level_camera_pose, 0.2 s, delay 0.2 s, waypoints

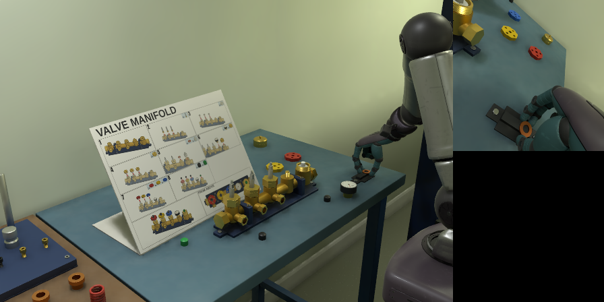R 405 613 1315, -1 100 0, -71 -1 71, 20, tips 15 29 124, 24 63 126, 6 64 126, -10 41 66, -21 39 60. Base. Camera 632, 0 38 92, 100 1 0
R601653579499600500429499571020t500500500i500500500m500500500r500500500l500500500 B500500500

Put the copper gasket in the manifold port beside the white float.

R601652579499600500429499571003t500507498i499496498m500497498r500500497l500500498
